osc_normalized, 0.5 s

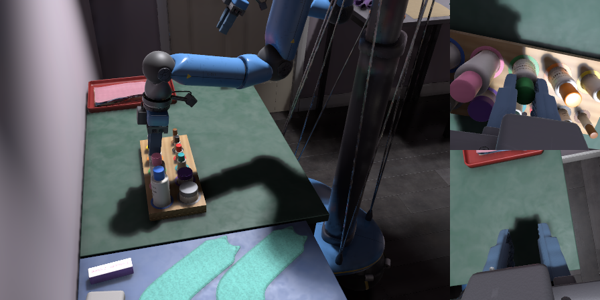R 415 -64 1006, 40 29 -87, 59 -81 0, 30. L 358 529 905, 11 8 -99, 59 -81 0, 21. Base. Camera -150 1285 1565, 30 -74 -60, -92 -38 1

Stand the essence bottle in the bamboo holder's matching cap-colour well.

[0.000, 0.000, 0.000, 0.000, 0.000, 0.000, 0.35, 0.000, 0.000, -0.002, 0.000, 0.000, 0.000, 0.32, 0.000, 0.000, 0.000]
